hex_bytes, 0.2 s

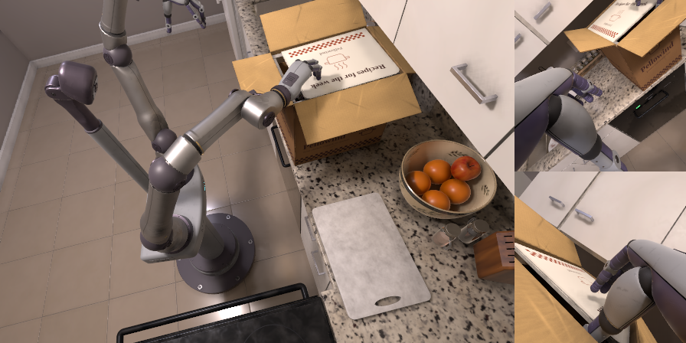R 85 641 725, 50 68 54, 47 -73 50, 62, tips 16 -13 135, 23 62 138, 5 71 140, -13 65 134. L -330 575 981, 0 100 0, -99 0 -10, 106, tips 17 12 136, 28 -115 137, 6 -116 138, -18 -116 134. Camera 1010, -11 85 52, 99 12 0

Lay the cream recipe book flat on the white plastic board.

7F780B7F97E48018018DF80187B8127F57D38008007B97EA8047C97F4800800800800800800000800800800800800800800800800800800800
